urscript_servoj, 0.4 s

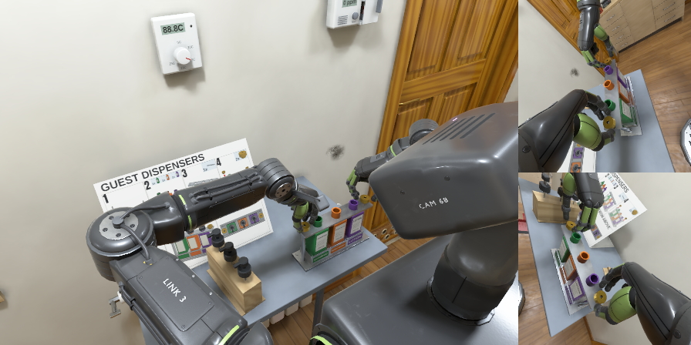R joints 97 82 -90 124 94 -59 3, 404 -274 1051, -1 1 -100, 77 64 0, 31, tips 15 24 124, 23 69 125, 6 70 125, -10 40 66, -21 39 59. L joints 101 23 -95 110 86 -52 23, 403 -66 1051, 0 1 -100, -38 93 1, 26, tips 18 -27 124, 24 -70 125, 5 -67 124, -9 -40 60, -21 -39 54. Torso joints 451. Base. Camera -63 295 1625, 73 -37 -58, -48 -87 -4
servoj([1.6987, 1.4328, -1.5694, 2.1578, 1.6388, -1.0246, 0.0445]) # right
rq_move(173) # right
set_thumb([0.015, 0.024, 0.124]) # right
set_index([0.023, 0.069, 0.125]) # right
set_middle([0.006, 0.070, 0.125]) # right
set_ring([-0.010, 0.040, 0.066]) # right
set_little([-0.021, 0.039, 0.059]) # right
servoj([1.7581, 0.4084, -1.6530, 1.9151, 1.4946, -0.9048, 0.4004]) # left
rq_move(185) # left
set_thumb([0.018, -0.027, 0.124]) # left
set_index([0.024, -0.070, 0.125]) # left
set_middle([0.005, -0.067, 0.124]) # left
set_ring([-0.009, -0.040, 0.060]) # left
set_little([-0.021, -0.039, 0.054]) # left
set_torso([0.451])
set_base([0.000, 0.000, 0.0000])

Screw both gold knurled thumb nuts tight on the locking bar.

servoj([1.6882, 1.2836, -1.5906, 1.8405, 2.1465, -1.2506, -0.9584]) # right
set_ring([-0.010, 0.041, 0.065]) # right
servoj([1.8028, 0.2651, -1.6612, 2.0218, 1.1242, -1.3015, 1.4102]) # left
rq_move(177) # left
set_thumb([0.015, -0.025, 0.124]) # left
set_index([0.024, -0.070, 0.126]) # left
set_middle([0.006, -0.069, 0.125]) # left
set_ring([-0.010, -0.041, 0.065]) # left
set_little([-0.021, -0.039, 0.058]) # left
